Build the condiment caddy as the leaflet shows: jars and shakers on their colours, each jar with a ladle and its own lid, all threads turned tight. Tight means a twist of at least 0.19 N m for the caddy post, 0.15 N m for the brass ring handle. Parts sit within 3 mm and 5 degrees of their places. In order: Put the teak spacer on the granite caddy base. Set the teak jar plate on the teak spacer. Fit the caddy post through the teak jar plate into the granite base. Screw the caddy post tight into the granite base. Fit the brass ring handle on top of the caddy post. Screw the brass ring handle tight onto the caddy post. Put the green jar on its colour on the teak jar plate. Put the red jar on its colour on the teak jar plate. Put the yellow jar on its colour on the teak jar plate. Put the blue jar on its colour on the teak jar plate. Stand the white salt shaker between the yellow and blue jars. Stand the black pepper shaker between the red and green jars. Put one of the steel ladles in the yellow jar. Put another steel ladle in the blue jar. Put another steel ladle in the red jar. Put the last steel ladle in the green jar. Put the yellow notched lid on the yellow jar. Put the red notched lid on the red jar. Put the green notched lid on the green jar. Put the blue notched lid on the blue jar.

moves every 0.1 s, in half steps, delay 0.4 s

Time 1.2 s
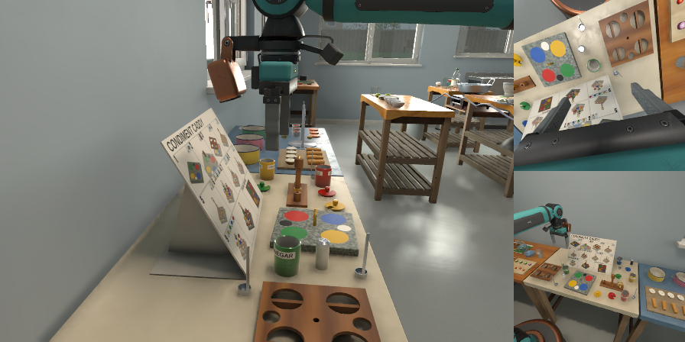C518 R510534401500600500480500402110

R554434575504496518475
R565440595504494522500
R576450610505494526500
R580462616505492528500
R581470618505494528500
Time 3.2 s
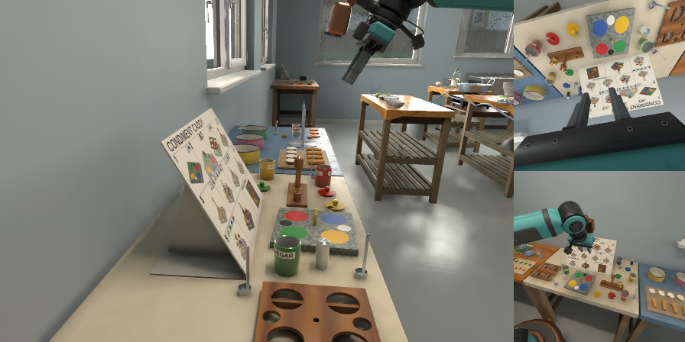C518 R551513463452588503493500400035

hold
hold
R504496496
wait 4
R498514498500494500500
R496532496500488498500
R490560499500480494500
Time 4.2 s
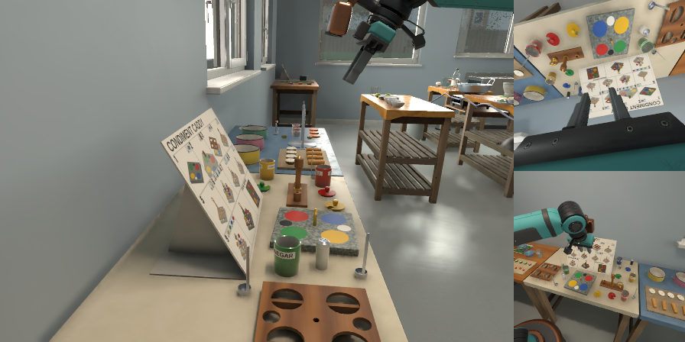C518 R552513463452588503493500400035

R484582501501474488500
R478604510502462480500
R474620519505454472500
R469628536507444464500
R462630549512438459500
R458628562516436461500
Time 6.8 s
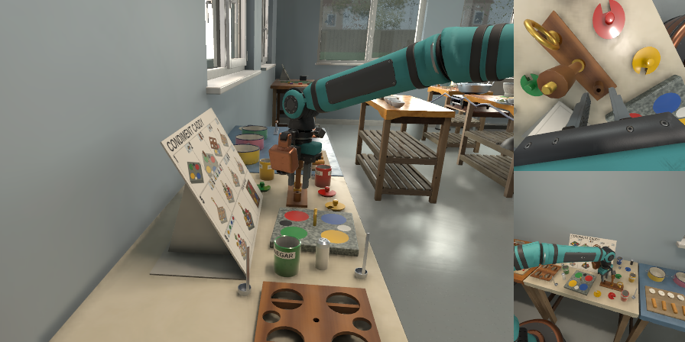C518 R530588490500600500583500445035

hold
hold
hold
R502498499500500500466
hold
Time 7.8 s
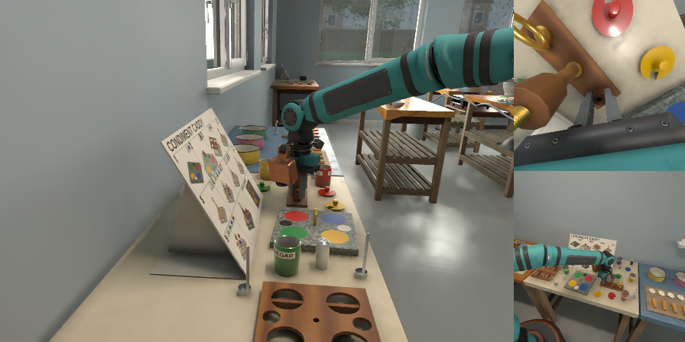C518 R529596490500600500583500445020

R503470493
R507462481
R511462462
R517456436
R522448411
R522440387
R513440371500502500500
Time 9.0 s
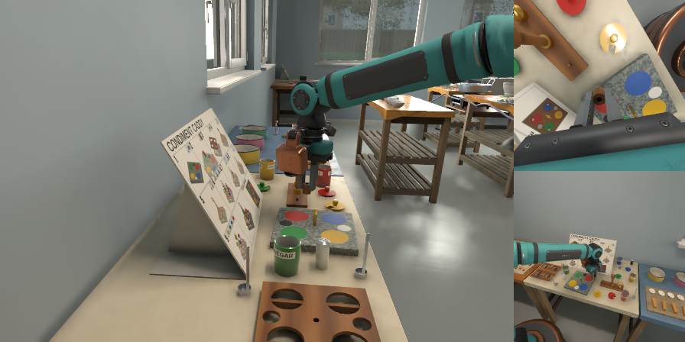C518 R533581467500600501583500444020

R509500456498498501500
R506502477
hold
R502498496
hold
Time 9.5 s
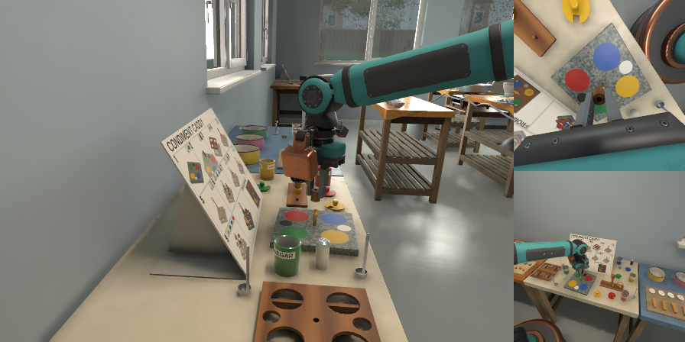C518 R535577446500600500583500444020

hold
R502500499
R502506499
R499510498
R499512498
R499512498
R502512499
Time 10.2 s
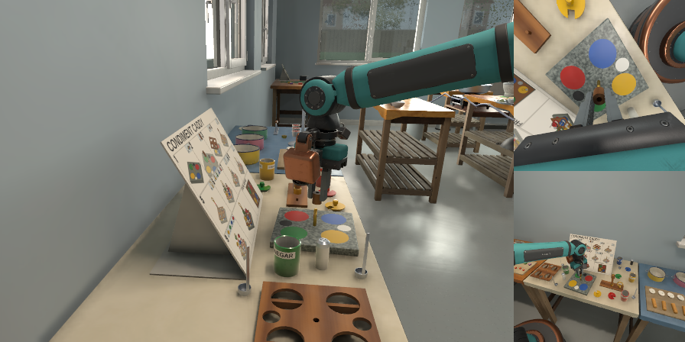C518 R536578444500600500583500445020

R502512499
R502512499
R502512499
R502512499
R502510499500506500500
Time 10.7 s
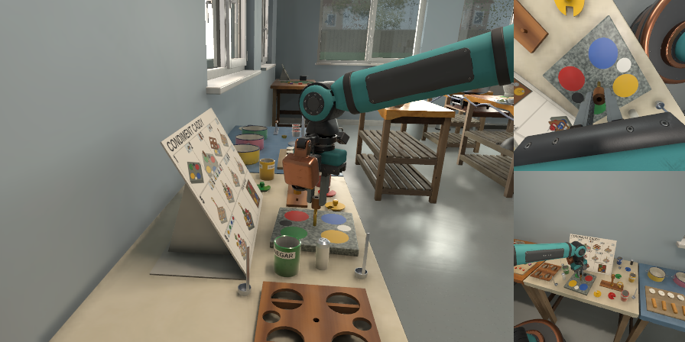C518 R535581444500600500583500445020

R502508499500514500500
R502506499500520500500
R502504499500524500500
R502502499500524500500
R502502499500524500500
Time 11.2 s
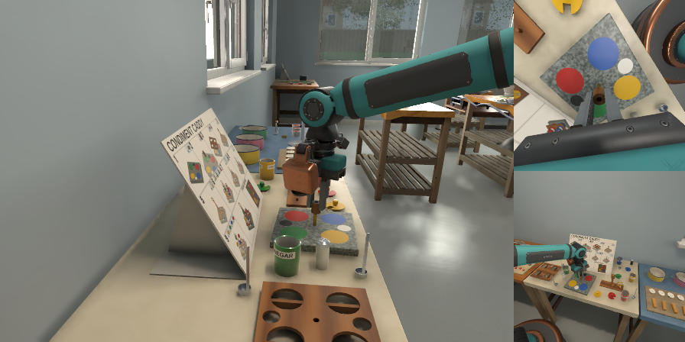C518 R535584444500600500583500443020

R502502499500524500500
R501502499500524500500
R501504499500520500500
R501506499
R501498498500500500500
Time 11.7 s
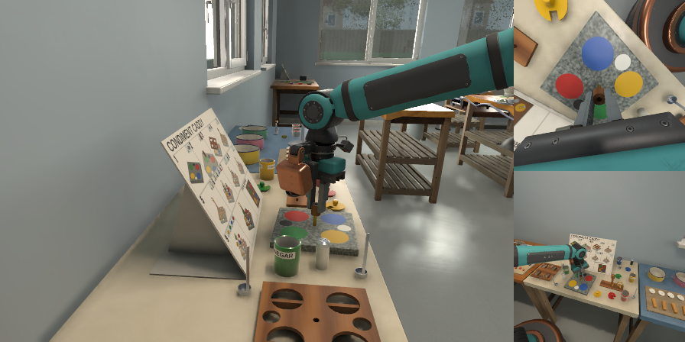C518 R535585444500600500573500431020

R501498498500500500500
hold
hold
hold
hold
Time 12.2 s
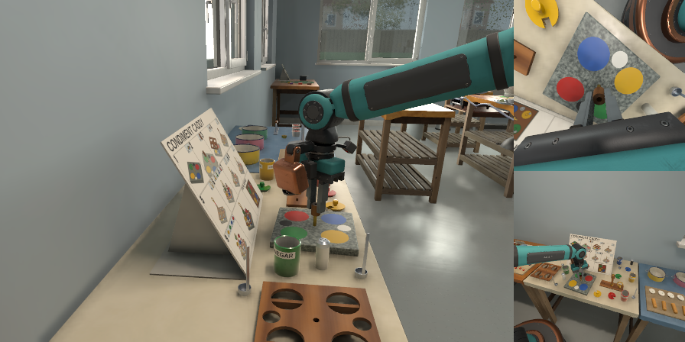C518 R535585444500600500565500424020

hold
R501498498500512500500
R501500498500528500500
R501502498500542500500
R501504498500546500500
R501506498500538500500
R503508499
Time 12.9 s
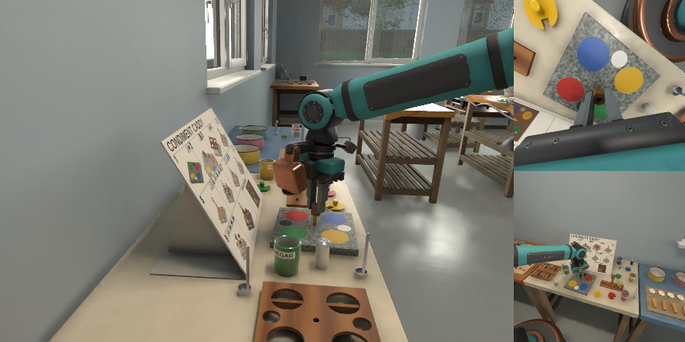C518 R535585444500600500561500421020

R501498498500498500500
hold
hold
hold
hold
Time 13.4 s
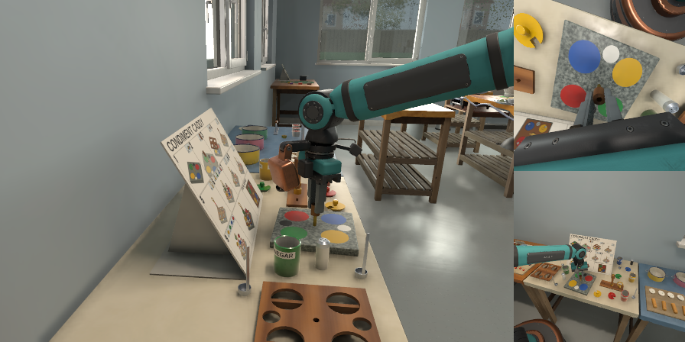C518 R535586444500600500539500408020

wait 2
R503496499500506500500
R503492499500512500500
R502492501500518500500
R502494501500520500500
R502498501500520500500
R503500499500520500500
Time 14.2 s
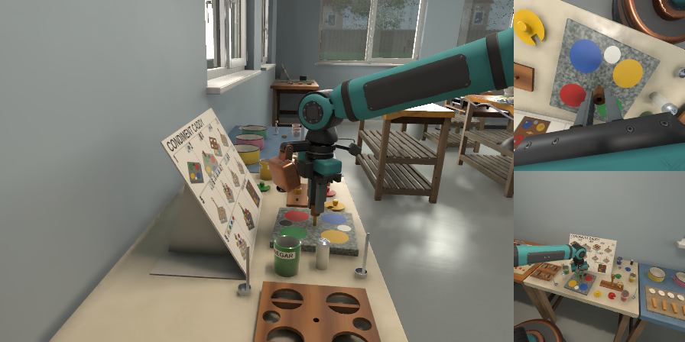C518 R535585444500600500543500409020

R501502498500520500500
R501502498500520500500
R501502498502520501500
R502502499502518500500
R502502498500514500500
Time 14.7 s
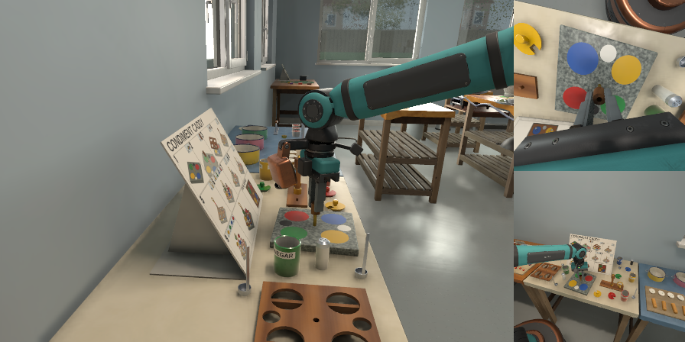C518 R535584445500600499529499404020

R502504498500508500500
R500506498
R500510498
R502512498
R502512500
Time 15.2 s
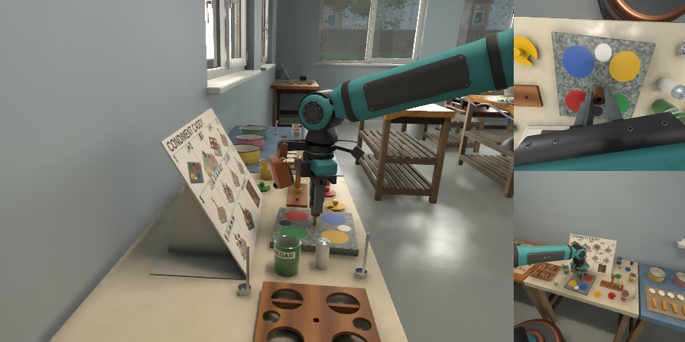C518 R535585444500600500516500401020

R502512500
R500512500
R500512498
R502512498
R502512498
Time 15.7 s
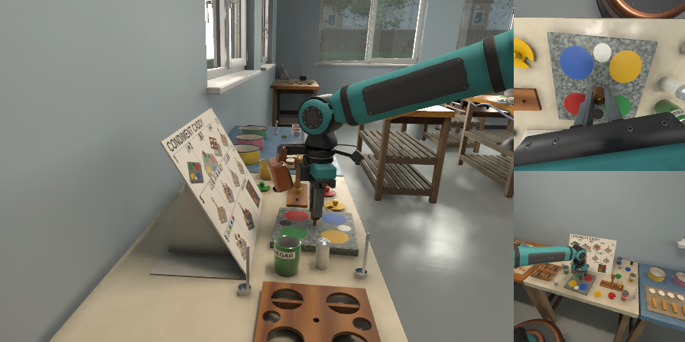C518 R535588444500600500514500401020

R502510498
R502508498
R502504498
R502502498
hold
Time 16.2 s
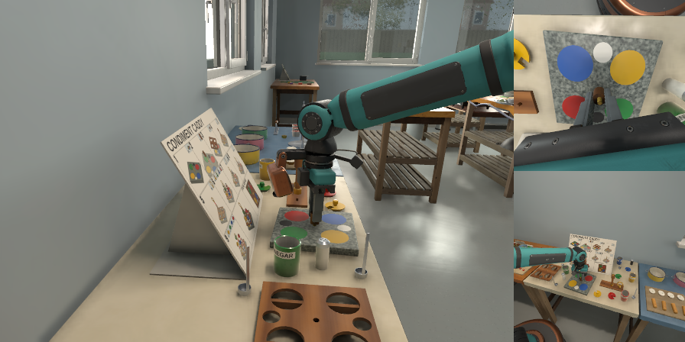C518 R535591445500600500514500401020

hold
R500498498500500500510
hold
hold
R502498500
hold
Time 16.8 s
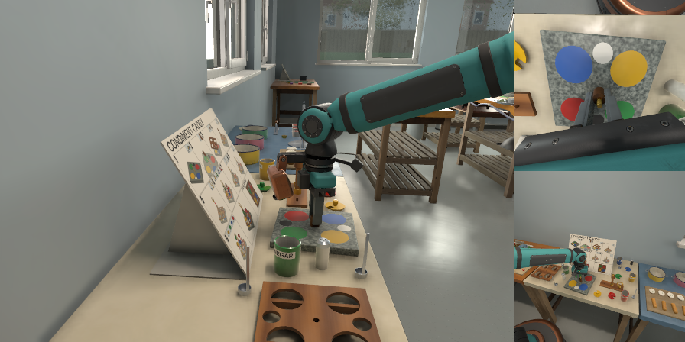C518 R535593444500600500514500401020

hold
hold
R500480498
R500464498
R502448498
R503444496
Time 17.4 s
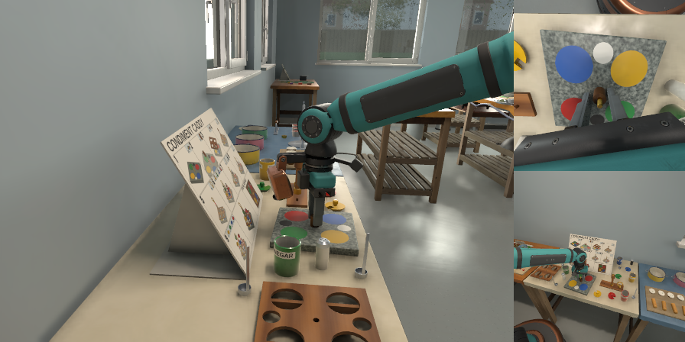C518 R535593445500600500514500401030

R498448488500502500500
R494456471500504500521
R488462444500506500500
R481462417500508500500
R472464388500508500500
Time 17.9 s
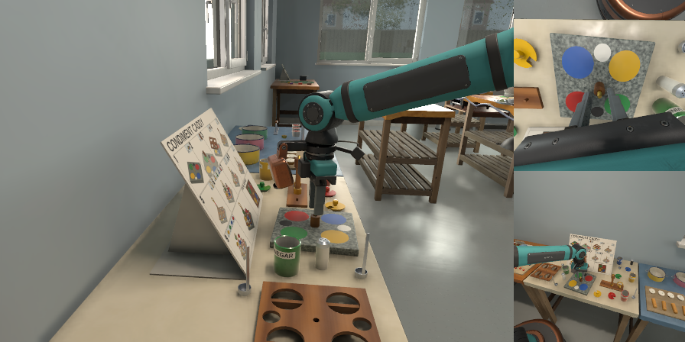C518 R535585444500600500514500401030

R464470369500506500500
R460480357
R459490356
R458502354
R458512354498502500500
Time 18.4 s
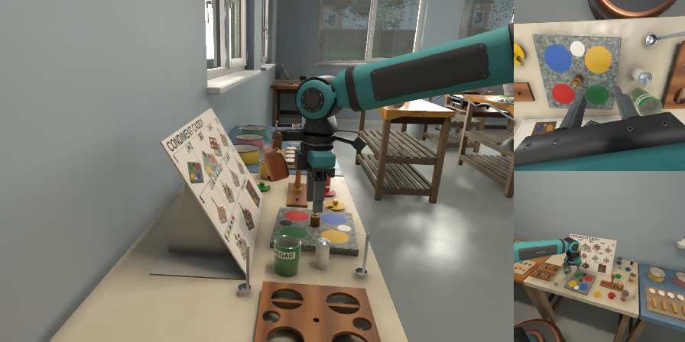C518 R531577429500600500509500400051

R458520354498508500500
R462524356498512500500
R464526363498516502500
R468526374498518502500
R473522393498520502500
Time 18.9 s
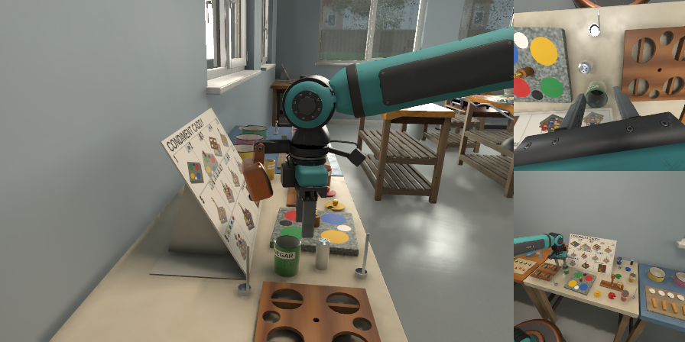C518 R522576399501600501508501400051

R480520414498518500500
R486516438498514502500
R492514460
R496508478498504500500
R499502492498502500500
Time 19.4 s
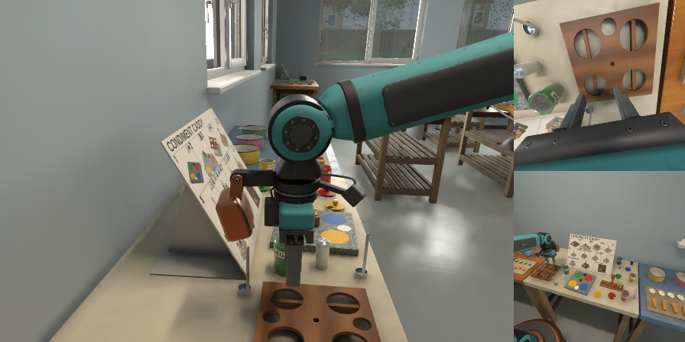C518 R515581372500600501496501400051

hold
hold
hold
hold
hold
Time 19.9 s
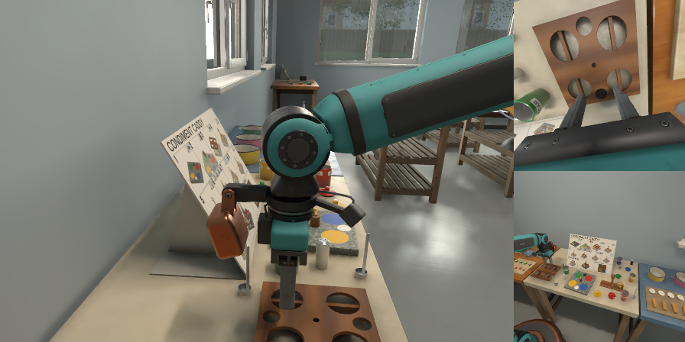C518 R513584365500600500490500400051

hold
R502498502
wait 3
R500514500
R500534500
R500556500
R502566500
R502558502
R502544502
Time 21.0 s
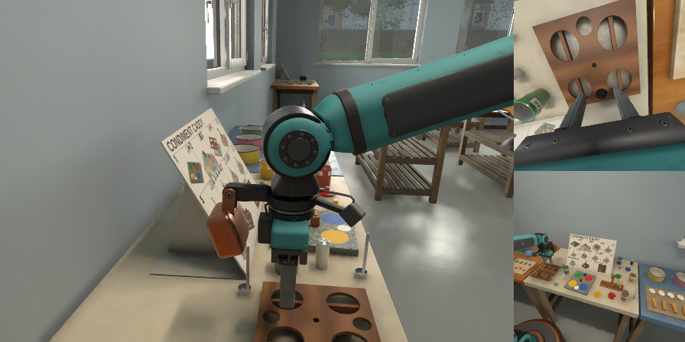C518 R513584365500600500490500400051

R502524502
hold
R502500500
R502498500500500500460
R502498500500500500460
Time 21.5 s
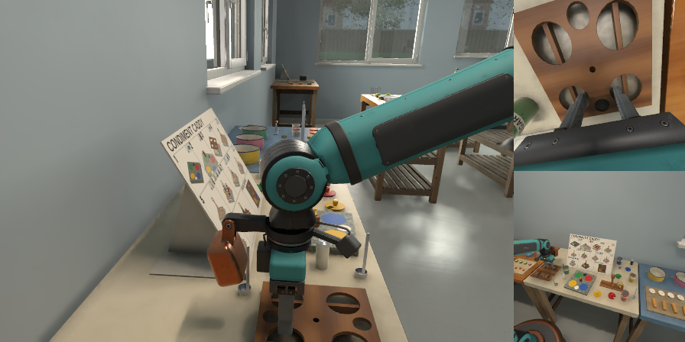C518 R513596365500600500490500400051

R502498500500500500460
R502498500500500500490
R502498500500500500490
R502498500500500500490
hold
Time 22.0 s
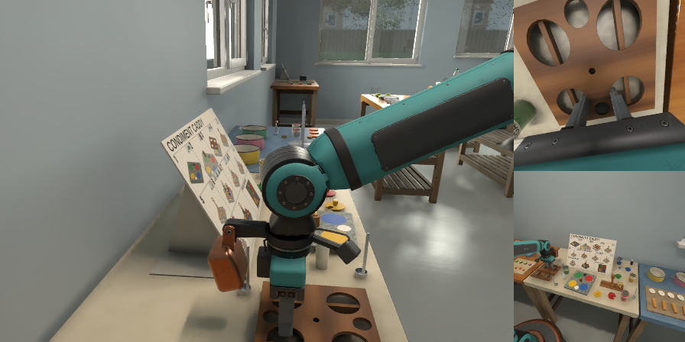C518 R513598365500600500490500400036

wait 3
R502478500
R502456502
R505426514
R509404529
R513390557
R518384581500502500500
R520394609500504500500
R520408625502506500500
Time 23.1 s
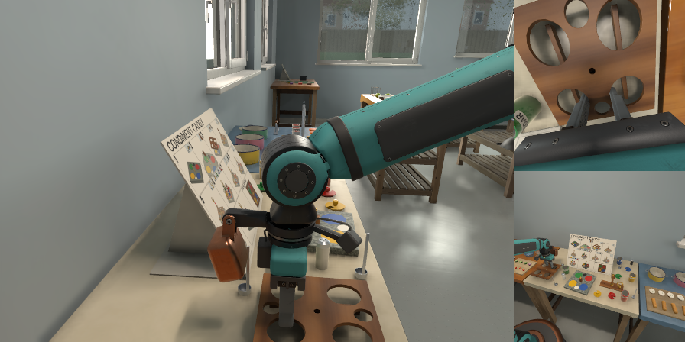C518 R513592365500600500490500400036

R521430641502506500500
R519448649502506500500
R519472655502508500500
R519492659502508498500
R517514659
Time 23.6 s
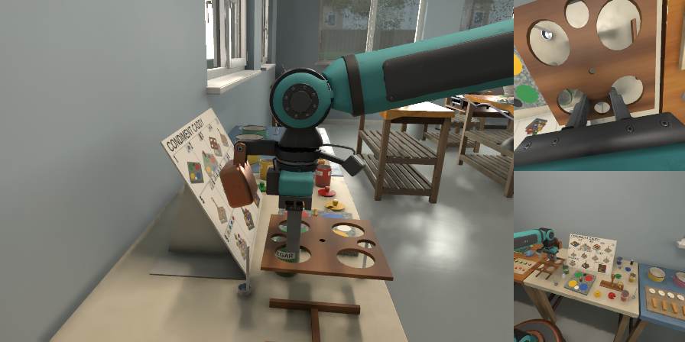C518 R516570383500600499489499401036

R516532655502504500500
R516552645
R518564631
R517568607504498499500
R515564583502496498500
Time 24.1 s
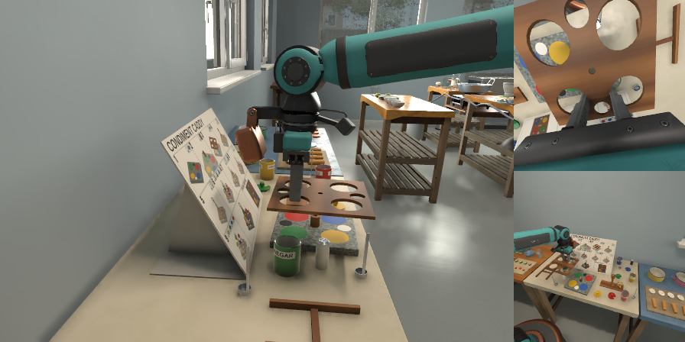C518 R520564412500600499484499401036

R512550555
R508538533502496500500
R506520513
hold
hold
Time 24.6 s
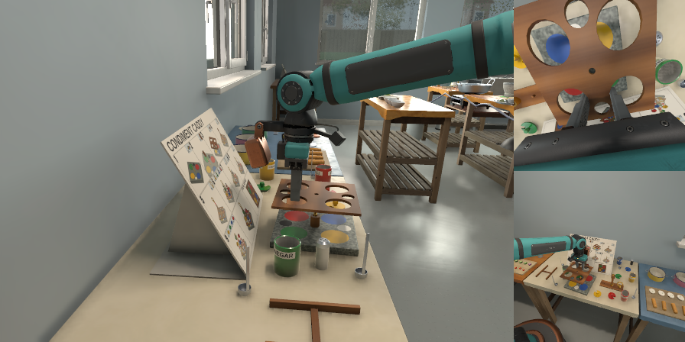C518 R523576442500600499484499401036

hold
hold
hold
hold
R502498498
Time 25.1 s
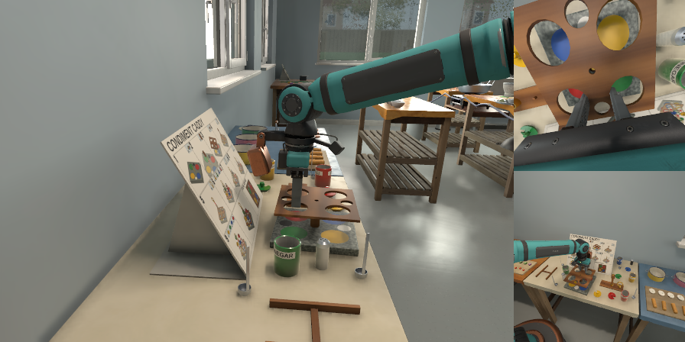C518 R524582446500600500485500401036

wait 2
R500500498
R500504498
R500508498
R502512498
R502512498
R502512498
R502512498
R502512498
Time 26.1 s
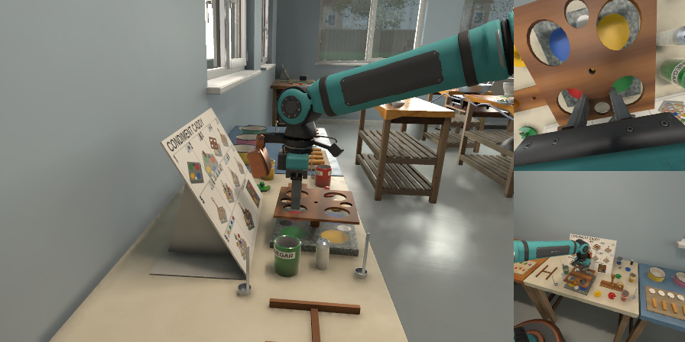C518 R524583446500600500485500401036

R502512498
R502512500
R502510500
R502510500
R502510498
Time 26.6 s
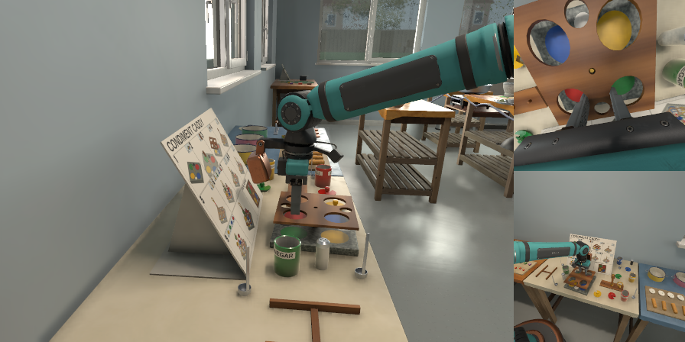C518 R524586446500600500485500401036

R502508498
R502506498
hold
hold
hold
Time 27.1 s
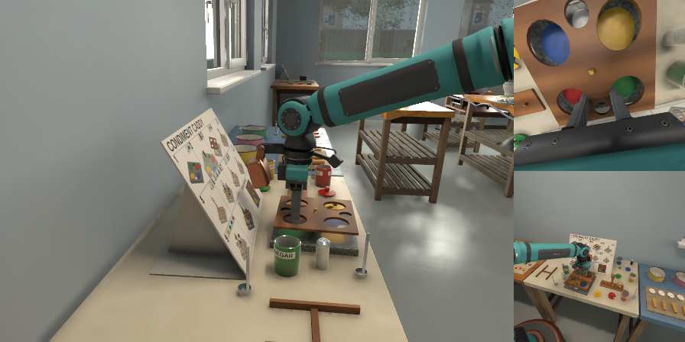C518 R524589446500600500485500401036

R502500498500500500511
hold
hold
hold
hold
hold
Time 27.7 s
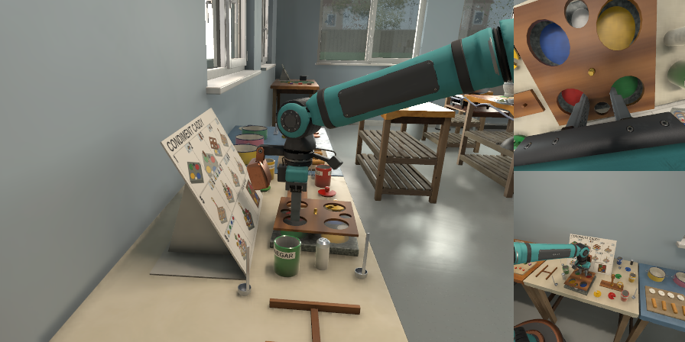C518 R524590446500600500485500401038

R500482500
R502468502
R504460512500494500500
R507464523500486500493
R512466545500474498500
R518460564500464498500
R521446587500452496500
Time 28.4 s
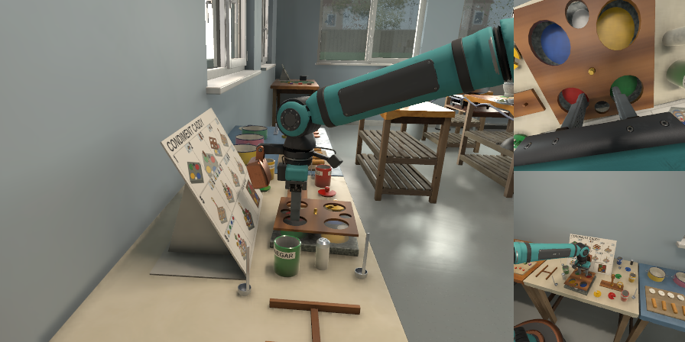C518 R524588446500600500485500401047

R524434604502442494500
R522426619502432494500
R520426628503426494500
R516432634503424497500
R512444633501426498500
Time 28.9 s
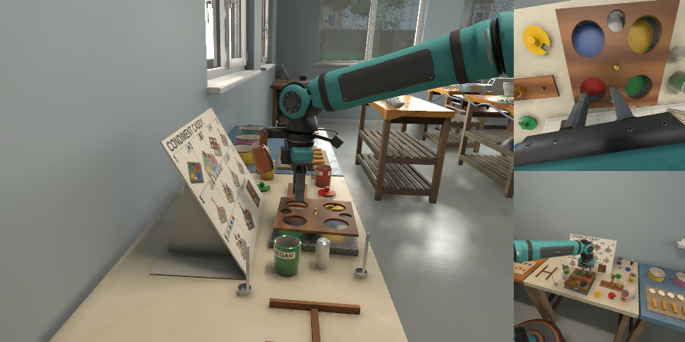C518 R526580456501600500505500400040

R510460622500432500500
R508474608498440503500
R506486588497452503500
R504494571497462503500
R504502550497474503500
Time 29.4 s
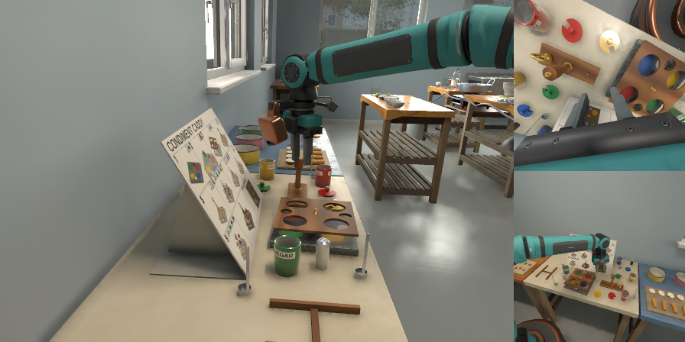C518 R530565483503600502555500417040

R502506532498482501500
R503504515
hold
R502498499
hold
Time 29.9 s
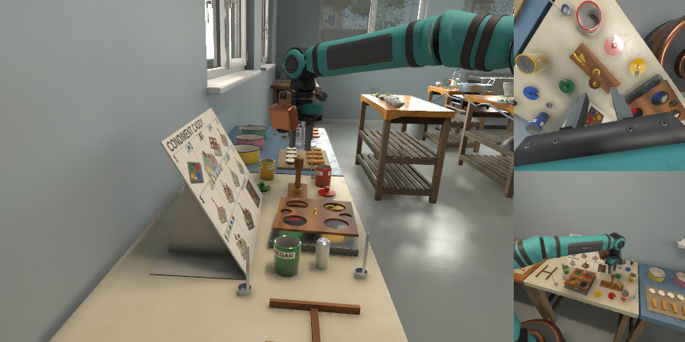C518 R531563503501600500581499441040

hold
R501516497
R501536497
R501560497
R502568499
R502562499
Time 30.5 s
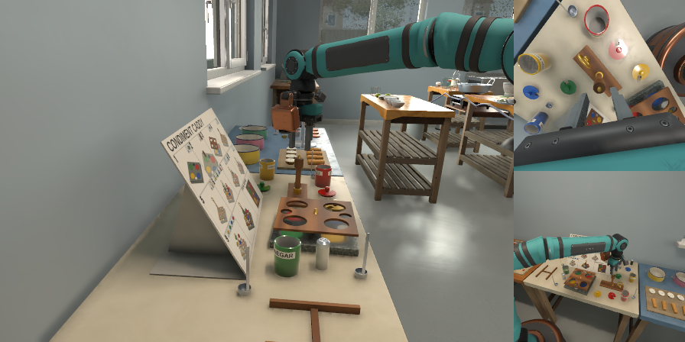C518 R531564505500600500583500444040

R503546498
R502524496
hold
R501500497
R501498497501500502460
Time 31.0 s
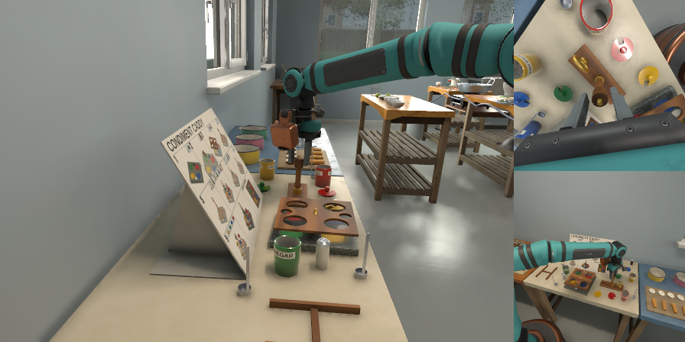C518 R531576505501600500583499444040

hold
hold
R502496499
hold
hold
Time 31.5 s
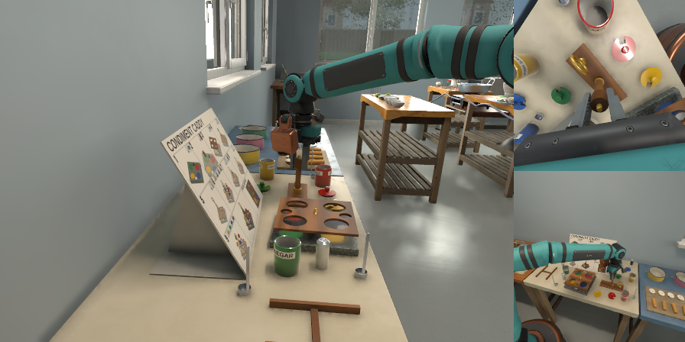C518 R531579505500600500583500444026

hold
R501482497
R502468496500498500500
R504456488500492500500
R505454475500484500500
R507446455500470500500
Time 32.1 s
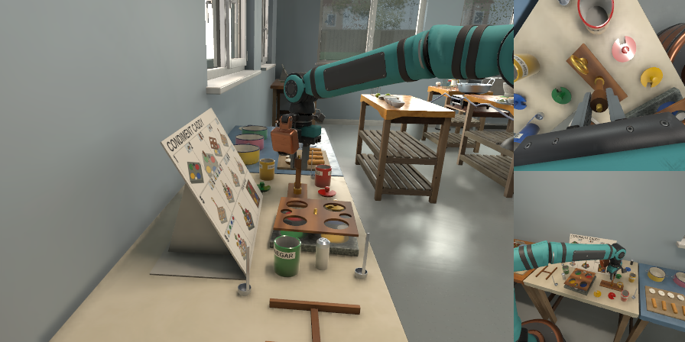C518 R531579505500600500583500444026

R510438435500458500500
R511432412500444500500
R512434388500434500500
R509442369500424500500
R508452355498420500500
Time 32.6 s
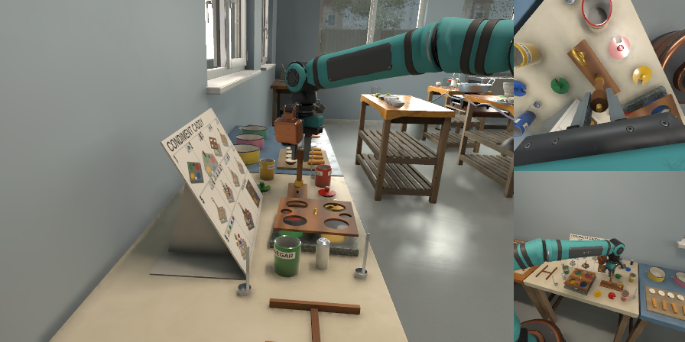C518 R531570500500600500589500454026

R508466352498420498500
R506480356498422500500
R508494368498430500500
R508504385498438500500
R507510407498450499500
